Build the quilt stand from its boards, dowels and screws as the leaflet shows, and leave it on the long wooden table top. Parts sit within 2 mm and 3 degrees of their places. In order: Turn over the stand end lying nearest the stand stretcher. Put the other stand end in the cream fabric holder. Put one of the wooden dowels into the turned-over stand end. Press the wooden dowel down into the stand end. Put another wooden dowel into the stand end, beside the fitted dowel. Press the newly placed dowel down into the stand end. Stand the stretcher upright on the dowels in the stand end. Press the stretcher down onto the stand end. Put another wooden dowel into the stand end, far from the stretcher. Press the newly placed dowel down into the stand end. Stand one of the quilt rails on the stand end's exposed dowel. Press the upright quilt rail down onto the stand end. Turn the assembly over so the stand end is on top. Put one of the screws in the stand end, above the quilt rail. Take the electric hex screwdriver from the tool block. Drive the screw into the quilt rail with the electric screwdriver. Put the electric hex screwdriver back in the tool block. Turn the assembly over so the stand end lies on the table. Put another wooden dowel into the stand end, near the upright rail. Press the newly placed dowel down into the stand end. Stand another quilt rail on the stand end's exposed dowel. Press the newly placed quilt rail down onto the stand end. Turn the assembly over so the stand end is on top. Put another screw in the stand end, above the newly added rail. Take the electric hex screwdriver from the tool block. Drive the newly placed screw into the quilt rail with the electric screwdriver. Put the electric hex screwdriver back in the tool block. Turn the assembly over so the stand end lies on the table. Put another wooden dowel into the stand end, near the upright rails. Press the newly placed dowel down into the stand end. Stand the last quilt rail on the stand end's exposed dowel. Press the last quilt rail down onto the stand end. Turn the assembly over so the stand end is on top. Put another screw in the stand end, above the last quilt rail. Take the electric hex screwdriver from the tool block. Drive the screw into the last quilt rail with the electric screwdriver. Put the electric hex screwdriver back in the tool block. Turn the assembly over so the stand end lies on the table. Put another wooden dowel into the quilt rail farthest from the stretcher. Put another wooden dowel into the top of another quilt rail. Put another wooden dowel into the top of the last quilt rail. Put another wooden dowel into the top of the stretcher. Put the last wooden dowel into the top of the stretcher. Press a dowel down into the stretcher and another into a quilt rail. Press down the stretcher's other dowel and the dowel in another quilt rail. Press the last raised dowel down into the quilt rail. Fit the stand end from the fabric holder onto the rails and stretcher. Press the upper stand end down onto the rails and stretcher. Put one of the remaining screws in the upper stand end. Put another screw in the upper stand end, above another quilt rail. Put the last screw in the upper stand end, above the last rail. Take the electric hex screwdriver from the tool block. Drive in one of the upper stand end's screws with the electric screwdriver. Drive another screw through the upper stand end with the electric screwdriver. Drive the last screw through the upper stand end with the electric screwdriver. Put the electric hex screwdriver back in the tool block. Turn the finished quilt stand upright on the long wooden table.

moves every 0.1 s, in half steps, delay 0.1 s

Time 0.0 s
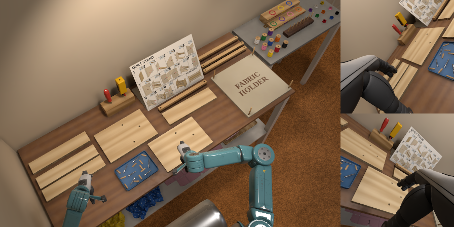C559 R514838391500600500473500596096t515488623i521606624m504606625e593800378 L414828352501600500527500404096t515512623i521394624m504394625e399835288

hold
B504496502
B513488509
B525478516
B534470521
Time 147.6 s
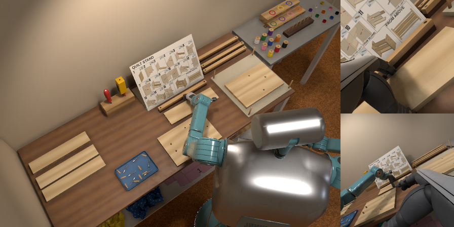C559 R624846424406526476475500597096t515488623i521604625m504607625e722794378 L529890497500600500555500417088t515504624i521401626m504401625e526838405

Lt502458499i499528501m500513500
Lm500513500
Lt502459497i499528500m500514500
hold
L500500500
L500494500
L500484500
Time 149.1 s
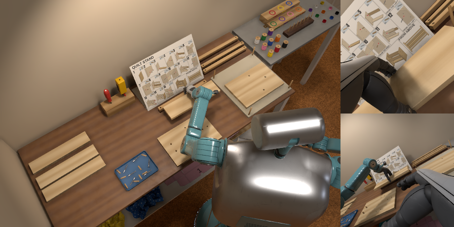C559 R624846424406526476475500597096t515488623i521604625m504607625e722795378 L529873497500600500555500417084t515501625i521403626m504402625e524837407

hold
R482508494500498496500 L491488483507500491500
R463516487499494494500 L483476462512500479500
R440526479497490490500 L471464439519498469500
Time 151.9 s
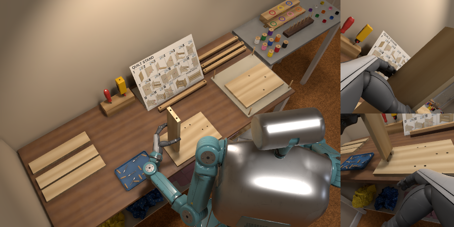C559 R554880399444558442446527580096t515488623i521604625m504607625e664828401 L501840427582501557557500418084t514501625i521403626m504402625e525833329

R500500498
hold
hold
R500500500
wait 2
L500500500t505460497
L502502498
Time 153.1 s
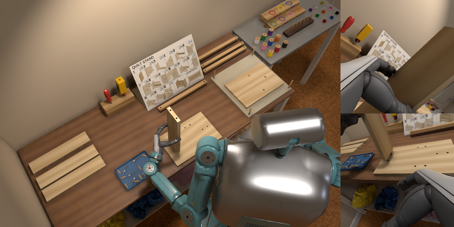C559 R554880398444558442446527580096t515488623i521604625m504607625e664828400 L501841427582501557557500418084t515501625i521403625m504402626e525833329

L500510500
L500510500
L500512500
L500514500
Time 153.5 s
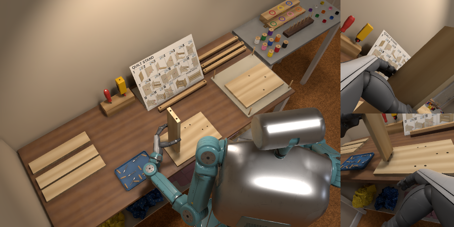C559 R554880398444558442446527580096t515488623i521604625m504607625e664828400 L501842427582501557557500418084t518501625i522403626m505402626e525833330

L500516500
L498500500500500500500t499460497
L498498500498500500500
hold
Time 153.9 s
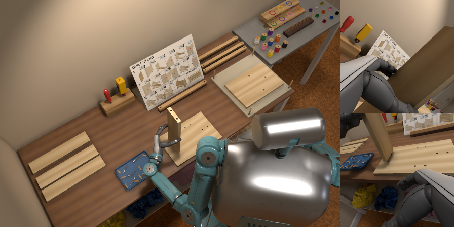C559 R554880398444558442446527580096t515488623i521604625m504607625e664828400 L501842427582501557557501418084t518501625i522403626m504403626e525834330

hold
hold
hold
L498502500498500500500t499460497
L498498500
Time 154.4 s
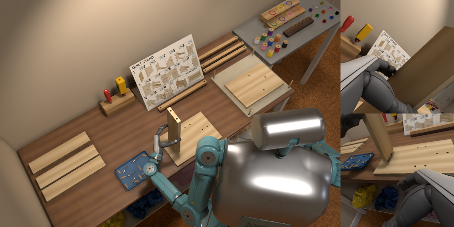C559 R554880398444558442446527580096t515488623i521604625m504607625e664828400 L501842427582501557557501418084t517501625i522403626m504402626e525833330

L498494500
L498492502498500500500
hold
L500500500
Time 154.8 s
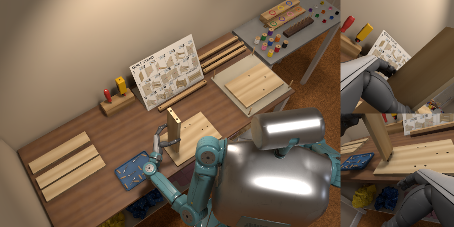C559 R554880398444558442446527580096t515488623i521604625m504607625e664828400 L501841427582502557557499418084t513501625i521403626m504402626e525833329

L500506498
L500508500
L500512500
L502516500
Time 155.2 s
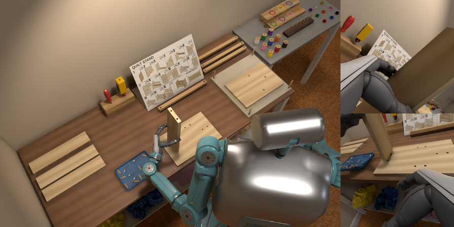C559 R554880398444558442446527580096t515488623i521604625m504607625e664828400 L501842427582501557557500418084t516501625i522403626m505402626e525833330

L502518498
L500498498
L500496498498500500500
hold
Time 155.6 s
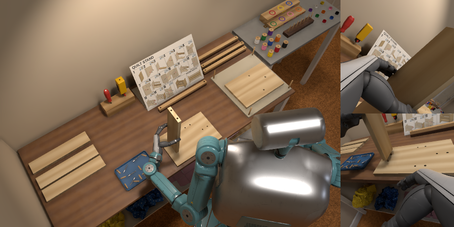C559 R554880398444558442446527580096t515488623i521604625m504607625e664828400 L501842427582502557557500418084t516501625i522403625m504402626e525833330

hold
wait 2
L500500498498498498500
L500498496498498496500e501494492
L500498496501496494500e497492488
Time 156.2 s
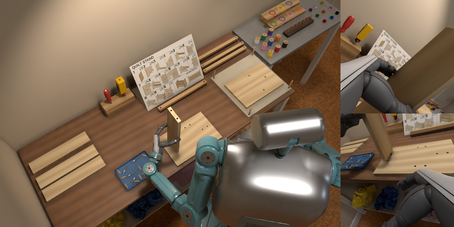C559 R554880398444558442446527580096t515488623i521604625m504607625e664828400 L501842427582501557557499418084t515501625i522403625m504402626e525833329

Le493490487
L500500498
L500504498
L500508500t505460498m501515500
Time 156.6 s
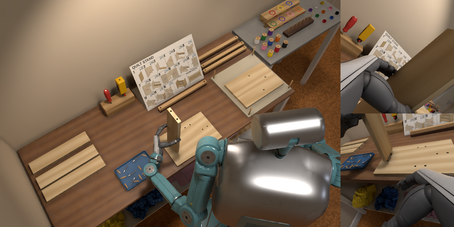C559 R554880398444558442446527580096t515488623i521604625m504607625e664828400 L501841426581499558558499419084t513501625i522403625m504402625e524832328

L500512500
L502516500
L502518498
L500500500500500500500
